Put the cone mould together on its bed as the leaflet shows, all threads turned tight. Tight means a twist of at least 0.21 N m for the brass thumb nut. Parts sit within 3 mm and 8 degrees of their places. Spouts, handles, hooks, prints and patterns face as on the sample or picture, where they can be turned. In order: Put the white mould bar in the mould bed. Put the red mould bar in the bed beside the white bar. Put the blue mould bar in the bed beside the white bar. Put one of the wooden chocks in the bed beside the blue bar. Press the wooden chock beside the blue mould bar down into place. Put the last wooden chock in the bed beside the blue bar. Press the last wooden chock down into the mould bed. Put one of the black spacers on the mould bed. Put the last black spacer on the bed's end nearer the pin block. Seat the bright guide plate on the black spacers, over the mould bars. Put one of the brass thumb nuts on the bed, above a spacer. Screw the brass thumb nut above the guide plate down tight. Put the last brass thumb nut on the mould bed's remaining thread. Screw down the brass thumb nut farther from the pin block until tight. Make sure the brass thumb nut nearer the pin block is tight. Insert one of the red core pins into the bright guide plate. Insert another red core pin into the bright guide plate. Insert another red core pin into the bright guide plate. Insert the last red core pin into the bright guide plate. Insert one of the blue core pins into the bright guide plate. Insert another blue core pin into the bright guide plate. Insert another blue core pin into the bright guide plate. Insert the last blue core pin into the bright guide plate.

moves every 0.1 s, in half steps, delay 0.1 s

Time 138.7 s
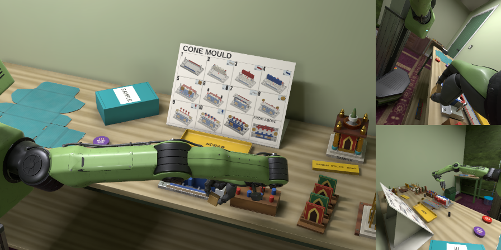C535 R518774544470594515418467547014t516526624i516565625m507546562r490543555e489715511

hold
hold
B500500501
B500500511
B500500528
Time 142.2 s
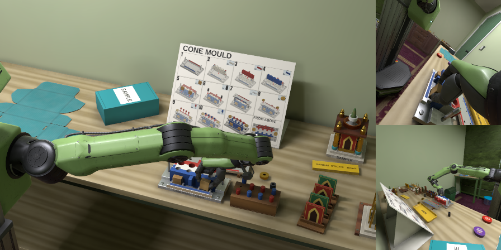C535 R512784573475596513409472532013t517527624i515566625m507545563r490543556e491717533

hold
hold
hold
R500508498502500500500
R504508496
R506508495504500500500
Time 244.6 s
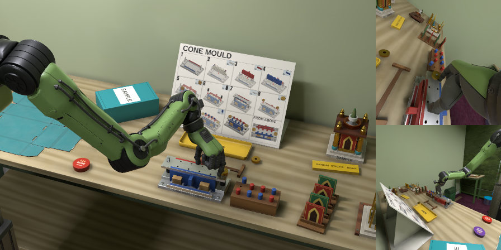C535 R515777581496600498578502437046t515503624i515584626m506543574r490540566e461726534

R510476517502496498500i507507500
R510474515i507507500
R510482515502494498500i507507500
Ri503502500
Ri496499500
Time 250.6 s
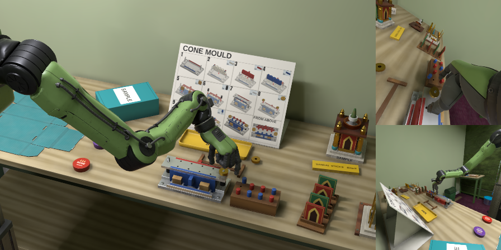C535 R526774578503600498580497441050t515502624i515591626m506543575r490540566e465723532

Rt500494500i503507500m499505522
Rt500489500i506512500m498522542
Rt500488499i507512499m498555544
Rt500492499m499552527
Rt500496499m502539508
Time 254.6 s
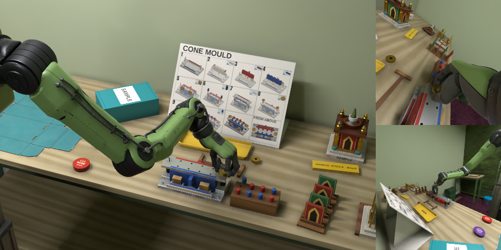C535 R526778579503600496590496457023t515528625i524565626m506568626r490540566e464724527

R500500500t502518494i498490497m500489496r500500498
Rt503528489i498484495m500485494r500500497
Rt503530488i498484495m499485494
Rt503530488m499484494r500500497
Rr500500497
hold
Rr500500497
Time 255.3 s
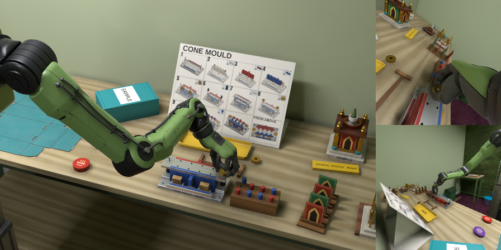C535 R526778579503600496590496457019t515530624i524562625m506566625r490541561e464724528

hold
R500498500502504500500
R500498500502510500500r500501498
R500498500502518502500
R500498500502526502500
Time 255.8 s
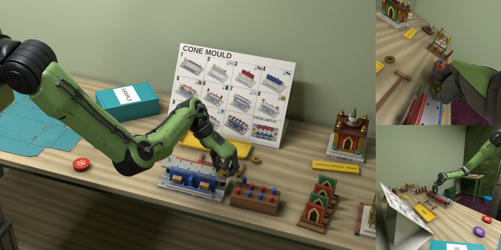C535 R526778579503600497589496454019t514530624i524562625m506566625r490541558e464724528

R500498498504532502500t505530487r500501499
R500498498504534502500
R500498498502534502500
R498498498502536502500t509531487m499483493r500501499
R498498498502534502500
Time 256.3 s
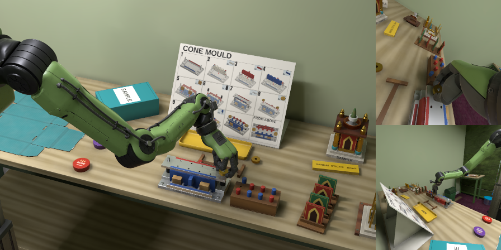C535 R527778579500600500573500432019t510530624i525560625m506567626r490542556e464723536

R498498498502528502500t512531488
R498498498500522502500
R498498498500518502500
R498498500500512500500t513531487i496487495
hold
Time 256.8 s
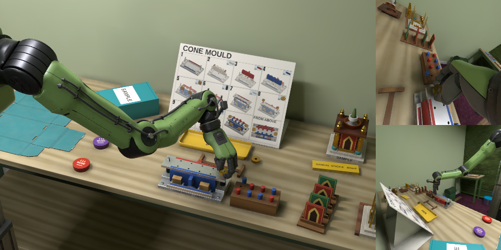C535 R527778579499600501555501417019t510530624i525560625m505566625r490543556e465721542

Rt514531487
hold
Rt515531487
R498498498500506500500
R498498498500510500500
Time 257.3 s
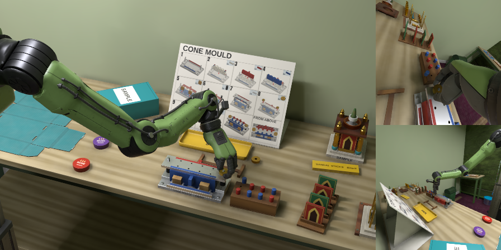C535 R527778579500600502554502416019t511530624i525561625m505566625r490543555e465721543

R498498500500516502500
R498498500500520502500
R498498500500522500500t514532486i496485494
R498498500500522500500
R498498500500518500500
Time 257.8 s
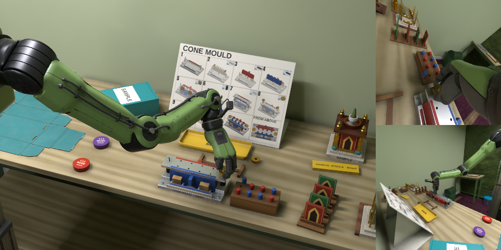C535 R527778579500600502542502409019t512530624i525561625m505566625r490543555e466720547

R498498500500514500500
R496498500500510500500t515532486
hold
hold
Rt513525491i497489496m500487495
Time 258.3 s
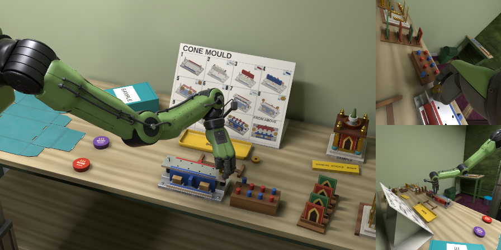C535 R527778579500600502533502406020t512530624i525561625m505567626r490543555e466718549

Rt505509498i499496499m500495499
Rt500499500i500501500m500501500
Rt500498500i500502500m500502500
R498500500t500497500i499503500m500503500
Rt501496500i499504500m500504500
Rt502491500i500510500m500507500r500498504
Rt503493500i499510499m501504499r500499505
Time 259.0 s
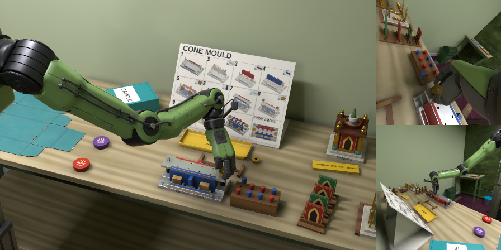C535 R526778578500600502532502405029t512525624i525566626m505571626r490543556e466718550

Rt502497500i499507500m501501500r500499505
Ri499501500m501499500r500499506
Rr500499505
Rr500499504
hold
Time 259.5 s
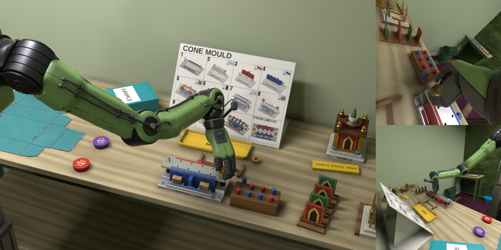C535 R526778579500600502532502405039t514520624i524574625m506574626r490541564e466718550

hold
R500488500498502500500
R500476500t501500500
R500472500498502500500
R498478500498502500500
R500486500
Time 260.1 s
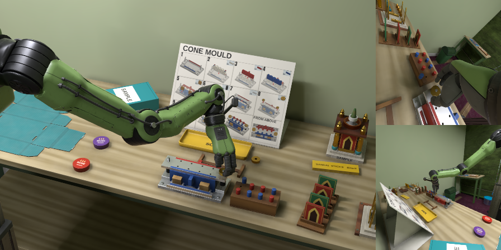C535 R526774579500600501531501405039t515520624i524574625m506574626r490540566e467717550

hold
hold
hold
Rt500499500i500501500m500499499
Rt500492501i498509502m499490495
Rt500481501i496521501m499477479
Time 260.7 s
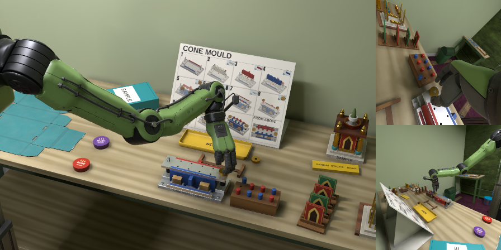C535 R527772579500600501530501405039t515520624i524574625m506573625r490540566e467717550

Rt500473499i494526499m500472460
Rt500476498i494522497m500481461
Ri495512497m501494475
Rm501498490
Rm500500495
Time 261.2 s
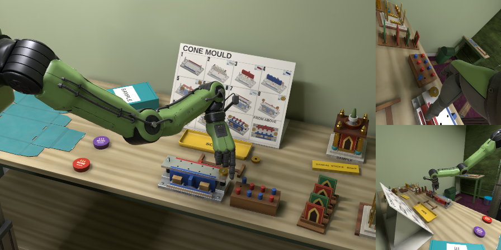C535 R527772579500600501530501405070t515489623i516605624m506543579r490540566e467717550

Rt500499500m500500496
Rm500501497
hold
hold
R500498500500498500500t500503501i500498501
R505494506500494502500t500511502i500485502
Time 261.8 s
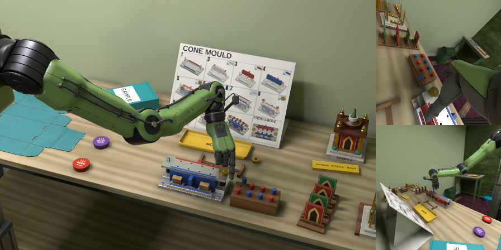C535 R527772579499600501531501405072t515488623i515605624m506544574r490540566e467717550

R511490511502488504500t500513501i500483499
R520486518504478504500t500512500i500487497
R525482523505472506500t500508496i500490486
R527480527505468506500t500509491i501489484
R530482531507466505500t501512483i501491487
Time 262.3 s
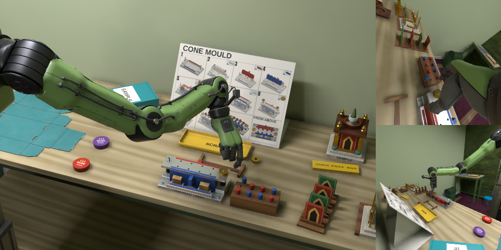C535 R531769583495600503547505412043t515505623i515582617m506544574r490540566e469715551

R530484531506466503500i500497495
R528482531504466502500t499502498
R525484529504466502500t499504500i500495498m500500498r500500499
R528484531504466502500t499500499i500499499m500500499r500500501
R528486531504464500500t500505496i500496499m500500499r500500499
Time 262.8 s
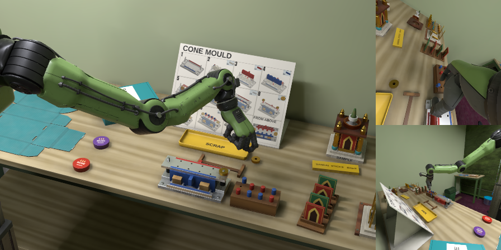C535 R538764591490599505572511432028t515516611i516574607m506544573r490540565e471711553

R526486533502464500500t501507497i501494499m500500497r500500497
R526486533502464500500t501500498i500502501m500500501r500500501
R526484533502466498500r500500502
R524484534502466496500
R524484534501464494500
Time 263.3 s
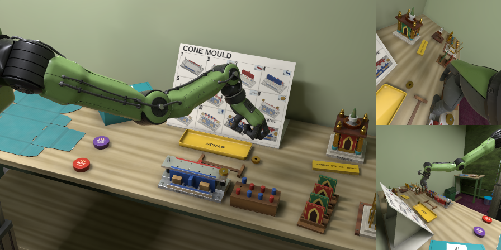C535 R546760600489599503591511460027t516518607i517575608m506544574r490540566e473707557

R522486534499466494500
R522486534499466494500
R522484534499466494500
R521484530499468492500
R517486526499474492500
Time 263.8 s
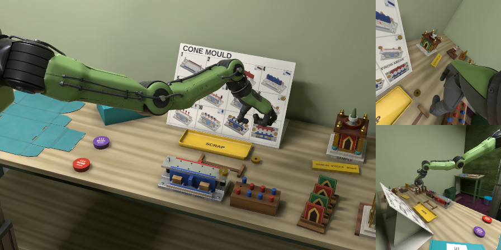C535 R552756609493600500599507491028t516517607i516576608m506544574r490540566e474702562

R513490523499478494500
R510492517499484494500
R507494511500488496500
R503498506
hold
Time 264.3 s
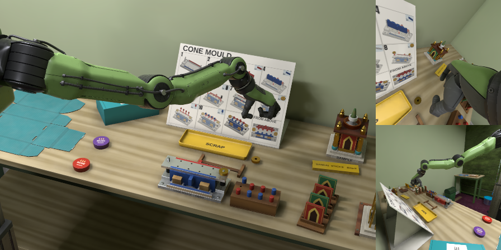C535 R555754613498600498600502508028t516517607i516576608m506544574r490540566e474699565

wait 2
R500502500
R500512500e500514498
R498524500e500530498
R500538500e500540498
R500546500e500544500
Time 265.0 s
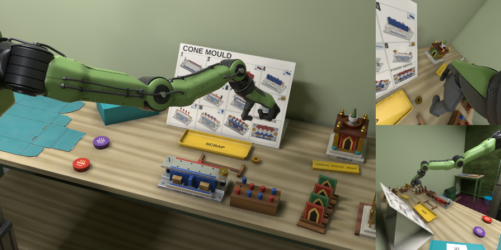C535 R555757613498600498600502508028t516517607i516576608m506544574r490540566e474701565

R500556500e498546500
R500552502e498544500
R500548502e500546500
R500542500e500546498
R500544500e500546498
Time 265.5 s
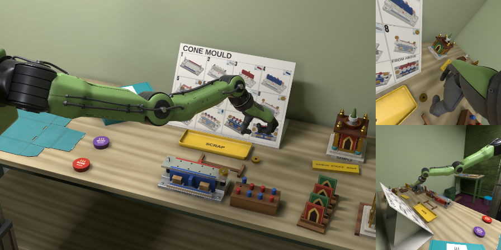C535 R555771613498600499600502508028t516517607i516576608m506544574r490540566e474714565

R500544500e500544498
R500546500e500546500
R500542502e500546498
R500542502e500546498
R500542500e500546498
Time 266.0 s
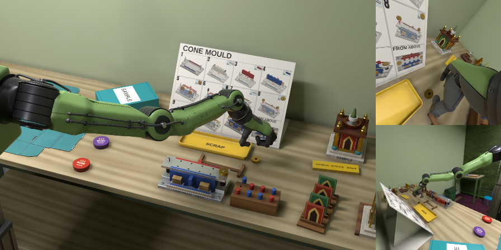C535 R555783613498600498600502508028t516517607i516576608m506544574r490540566e474726565

R500538500e500546498
R500526500e500538498
R500512500
hold
hold
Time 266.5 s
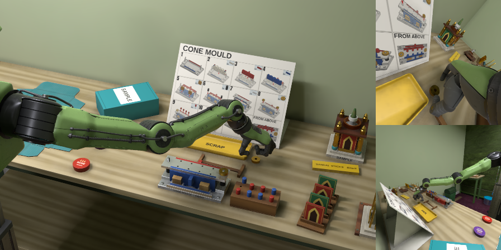C535 R556791613498600498600502508028t516517607i516576608m506544574r490540566e474736565

hold
hold
R498518500502500498500
R496530500504498496500
R496534500
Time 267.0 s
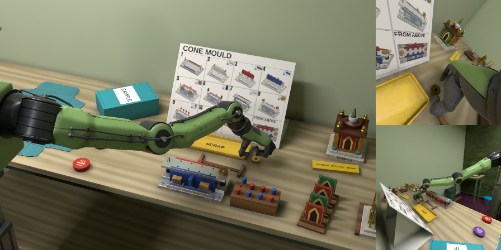C535 R555794613499600499600501508028t516517607i516576608m506544574r490540566e474736565

R498528500502496498500
R498524498500498500500
Rt501500500
hold
R500524496
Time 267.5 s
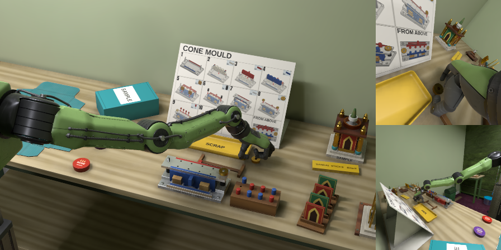C535 R555795614500600501600500510027t515518606i516576608m506544574r490540566e474736566

hold
R499524494t502499501
R499522494
R499508494496502500500t503498501
R499492494494504503500
R499478494
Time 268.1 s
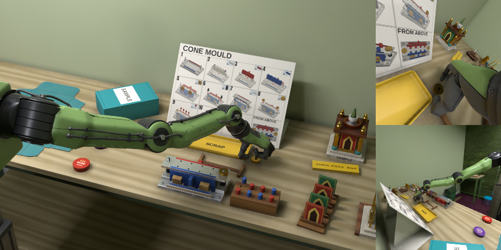C535 R555795614499600500600501510027t515518606i516576608m506544574r490540566e474736566

R499470494498504498500
R498478496t499501500
hold
hold
hold
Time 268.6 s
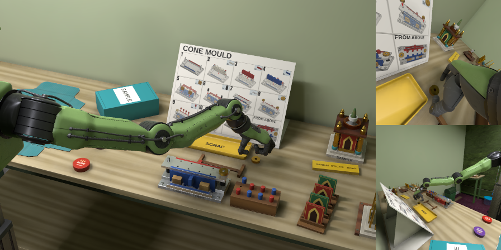C535 R555791613499600498600501507028t517517607i516576608m506544574r490540566e474737564

R507494487499500494500
R515490472499498488500
R524486461498498480500
R525482455499496474500
R521482453501492470500
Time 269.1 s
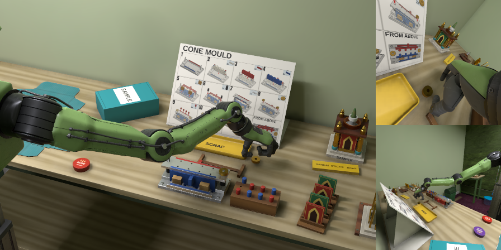C535 R558789608508600497599493508028t517517607i516576608m506544574r490540566e475741558

R517482456503488470500
R515482458505486469500
R512484460507484471500
R510484461509482473500
R510482461509478475500
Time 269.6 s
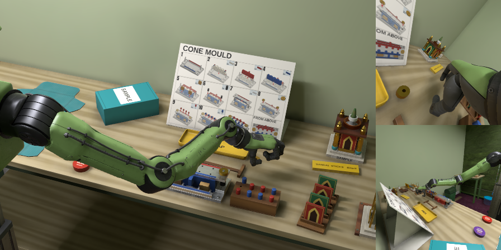C535 R564784596535594503592465518028t517517607i516576608m506544574r490540566e476747534

R510480461510474479500
R508480461508472483500
R508478461507470487500
R510476461503468494500
R510472463500466498500
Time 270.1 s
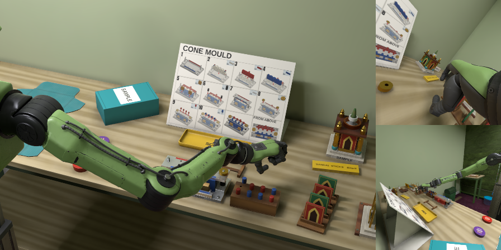C535 R568777586549585520577447536028t516517607i516576608m506544574r490540566e480736510

R512470466496468502500
R513468468495470509500
R513468472491470513500
R511466475487472514500
R511464477486476516500
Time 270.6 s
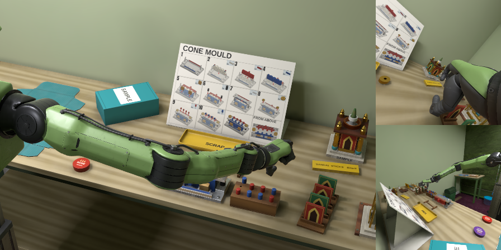C535 R571770578538587531565452559028t516517607i516576608m506544574r490540566e487711504

R509462477484478518500
R507462477484480518500
R507460477482482518500
R505456477480484518500
R501454478478488519500
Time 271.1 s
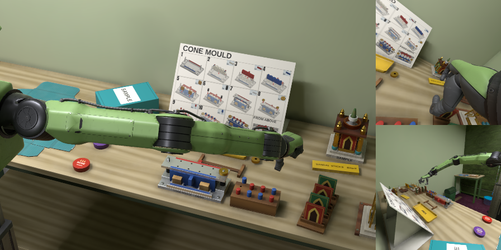C535 R572760571518596523557471577028t516517607i516576608m506544574r490540566e490694514

R498456478478490519500
R496462480479492514500
R496468482483494512500
R495474489487496510500
R495482493491498505500
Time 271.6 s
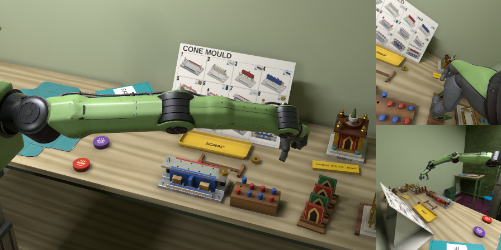C535 R571749565502600505552495585028t516517607i516576608m506544574r490540566e491688526

R498492496494500503500
hold
hold
hold
B500500505
B500500518
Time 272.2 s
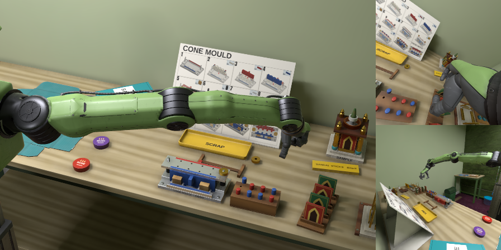C535 R571747564499600501552500586028t516517607i516576608m506544574r490540566e491688529

R498498504 B500500537
B500500552
R496498508 B500500559
B500500557
B500500548
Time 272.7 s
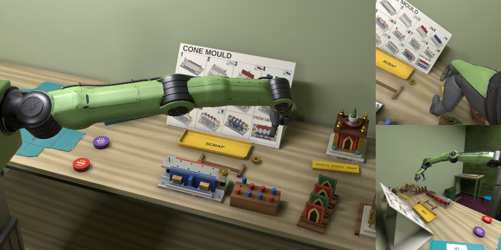C535 R563747594499600501539500592028t516517607i516576608m506544574r490540566e490688547

R500500496 B500500532
B500500514
R503500492
hold
hold
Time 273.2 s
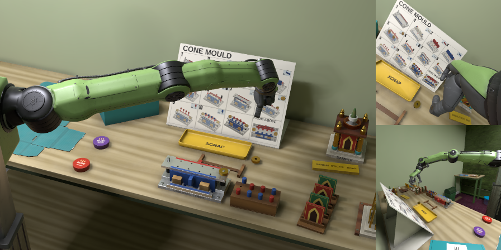C535 R555747615499600500529500596028t516517607i516576608m506544574r490540566e487688561

hold
hold
R500502500
R500510500e500510500
R500522500e500524500
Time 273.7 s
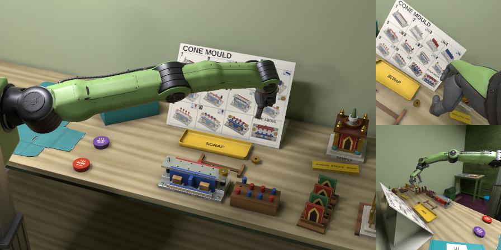C535 R556747614499600500530500595028t516517607i516576608m506544574r490540566e487688560

R500534500e500536500
R500542500e500542500
R500552500e500544498
R500552500e500544498
R500546500e500544500
